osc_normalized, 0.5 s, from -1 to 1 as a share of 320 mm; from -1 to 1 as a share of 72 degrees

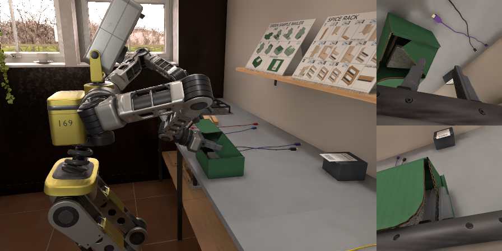R 468 -88 126, 93 -3 -36, -4 -100 -3, 2. L 482 145 200, 58 -19 -79, 79 39 48, 50. Base. Camera 141 -1064 511, 20 94 -28, 98 -21 1

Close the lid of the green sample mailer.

[0.000, 0.000, 0.000, 0.000, 0.000, 0.000, 1.00, 0.124, -0.109, 0.007, 0.399, 0.050, -0.622, -0.11, 0.000, 0.000, 0.000]
